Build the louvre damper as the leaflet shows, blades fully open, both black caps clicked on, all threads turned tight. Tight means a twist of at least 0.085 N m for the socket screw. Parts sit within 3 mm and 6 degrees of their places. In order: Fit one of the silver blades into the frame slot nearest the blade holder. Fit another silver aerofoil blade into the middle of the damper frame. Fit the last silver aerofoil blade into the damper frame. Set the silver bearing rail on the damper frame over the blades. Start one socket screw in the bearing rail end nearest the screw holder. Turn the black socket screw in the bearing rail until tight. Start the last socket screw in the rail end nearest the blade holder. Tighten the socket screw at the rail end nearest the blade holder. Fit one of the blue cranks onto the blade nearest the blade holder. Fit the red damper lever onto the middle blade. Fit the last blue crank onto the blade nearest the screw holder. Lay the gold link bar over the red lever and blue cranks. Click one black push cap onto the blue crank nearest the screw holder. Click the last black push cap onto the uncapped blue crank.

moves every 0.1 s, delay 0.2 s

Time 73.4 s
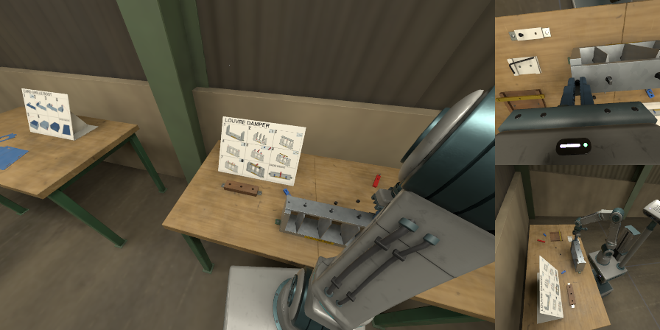C544 R611629317500600500403500526009e551522273

hold
hold
R500499500500500500500
hold
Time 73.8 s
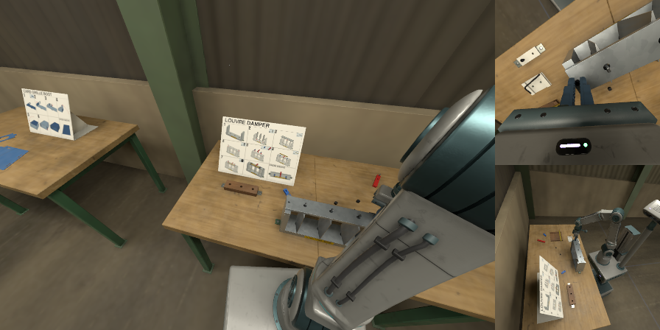C544 R610630317500600500423500563009e551522273

R500499500500500500512
hold
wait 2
R500500500500496500500
R500500500500477500500
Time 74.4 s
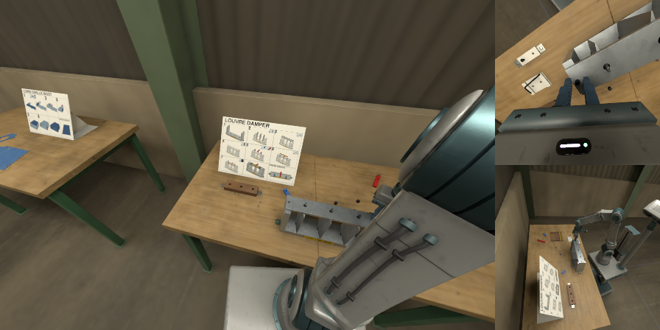C544 R611629317500600500423500563021e551522273

R500500500500456500500
R500500500500444500500
R500500500500442500500
R500500500500442500500
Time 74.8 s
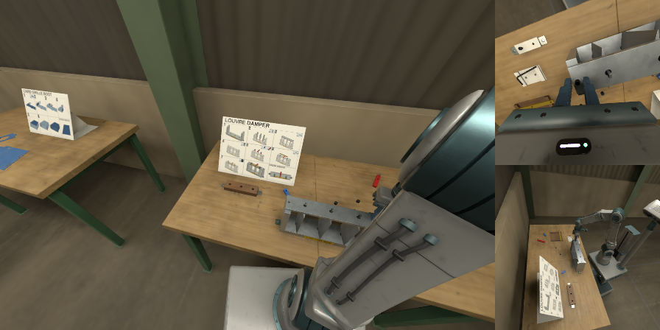C544 R611629317500600500407500538021e551522273

R500500500500441500500
R500500500500441500500
R500500500500441500500
R500500500500442500500
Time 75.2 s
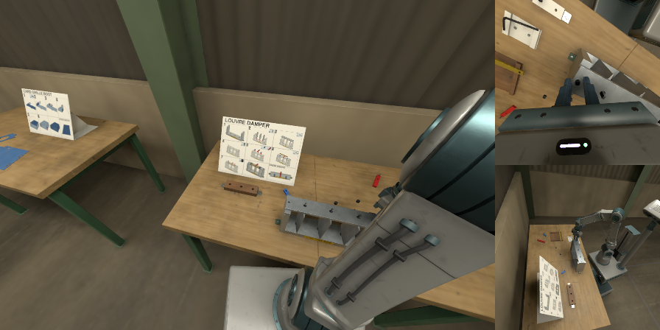C544 R611629317500600500409500458021e551522273

R500500500500441501500
R500500500500441501500
R500500500500441500500
R500500500500442500500
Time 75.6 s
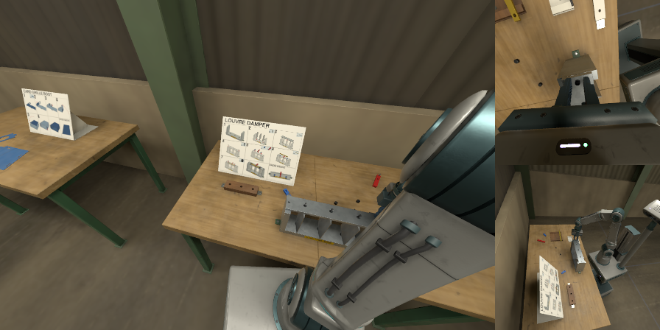C544 R611629317500600500469500405021e551522273

R500500500500442500500
R500500500500441500500
R500500500500441500500
R500500500500441500500
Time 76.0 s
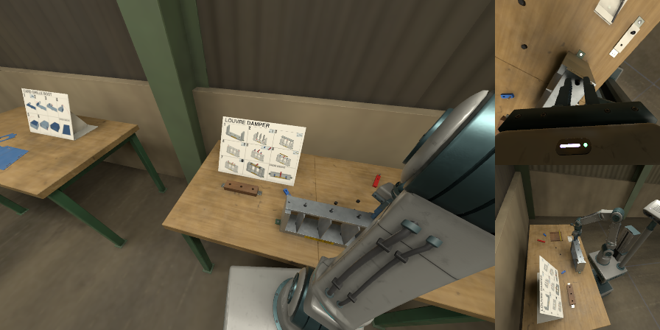C544 R611629317500600500548500412021e551522273

R500500500500441500500
R500500500500441500500
R500500500500442500500
R500500500500442500500
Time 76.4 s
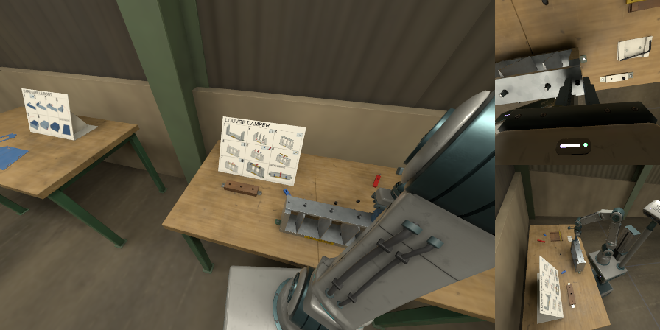C544 R610629317500600500597500476021e551522272

R500500500500441500500
R500499500500441500500
R500500500500441500500
R500500500500441500500
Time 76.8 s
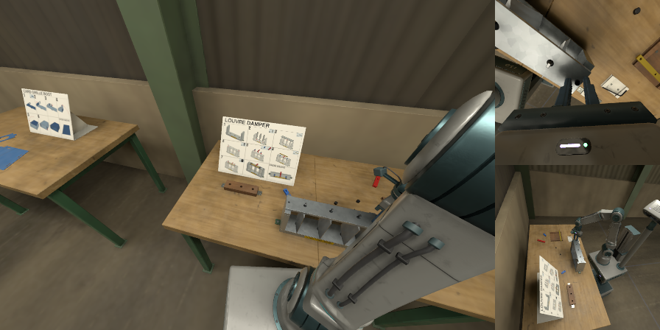C544 R610629317500600500584500555021e551522272

R500500500500441500500
R500500500500442500500
R500500500500445500500
R500500500500464500500
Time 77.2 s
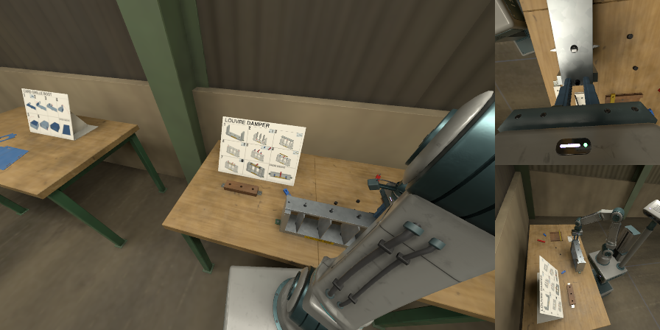C544 R610629317500600500516500599021e551522272

hold
hold
R500500500500500500480
hold
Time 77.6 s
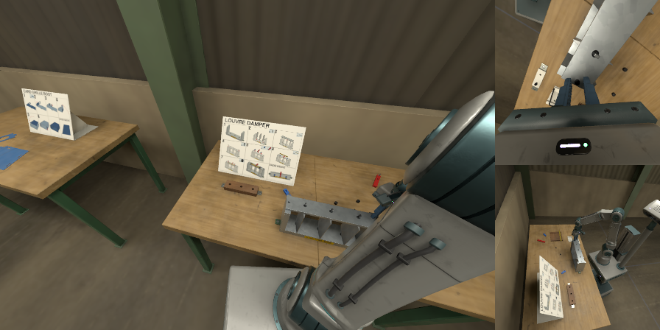C544 R610629317500600500465500594021e551522272

hold
hold
R500500500500504500500
R500500500500523500500
R500500500500544500500
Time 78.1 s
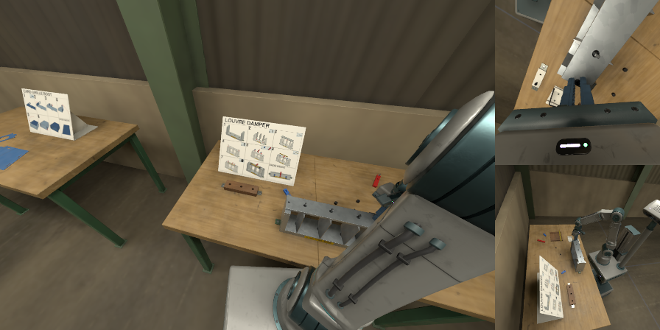C544 R611629317500600500465500594009e551522272

R500500500500556500500
R500500500500558500500
R500500500500558500500
R500500500500559500500
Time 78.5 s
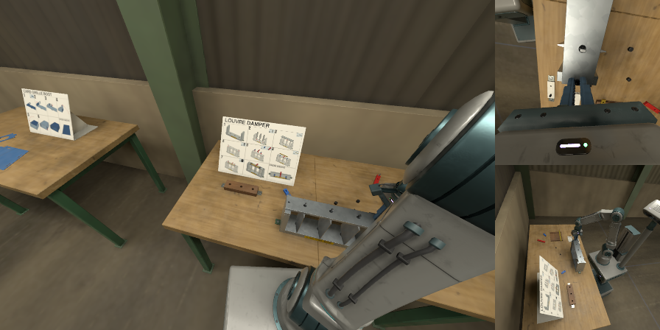C544 R611629317500600500514500599009e551522272

R500500500500559500500
R500500500500559500500
R500500500500559500500
R500500500500559500500
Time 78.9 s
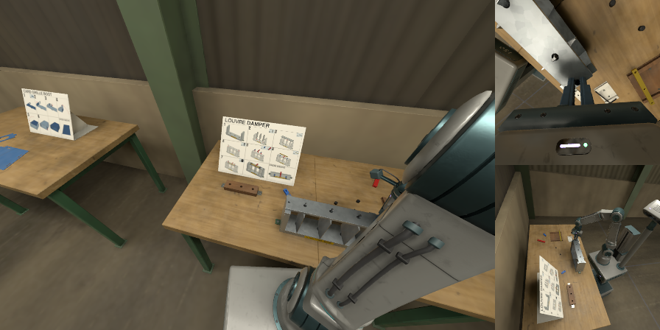C544 R611629317500600500582500557009e551522272

R500500500500558500500
R500500500500558500500
R500500500500559500500
R500500500500559500500
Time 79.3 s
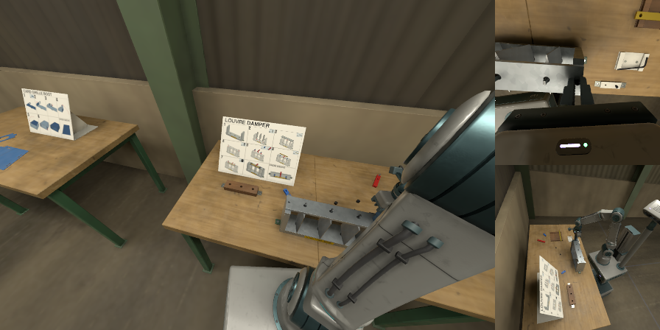C544 R611629317500600500598500479009e551522272

R500500500500559500500
R500500500500559500500
R500500500500559500500
R500499500499558500500
